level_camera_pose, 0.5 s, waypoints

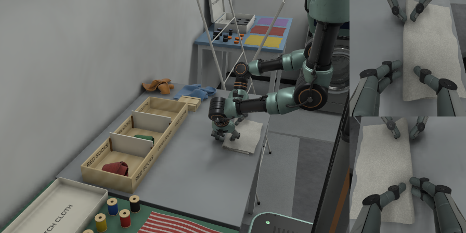R 257 776 1302, -19 84 -51, -92 3 38, 7, tips 0 -12 143, 12 12 145, -12 13 145. L 206 776 1176, 24 84 49, 92 -3 -39, 23, tips 0 20 145, 12 -20 146, -12 -19 146. Base. Camera 800, -1 50 87, 100 1 0
R564694576481584449408503538007t500500500i500500500m500500500 L552694544524584549592497461023t500500500i500500500m500500500 B500500500

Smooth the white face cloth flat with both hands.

R564694576481584449408503538000t500506499i500494499m500495500 L551694544524584549592497461018t500498500i500502500m500503500
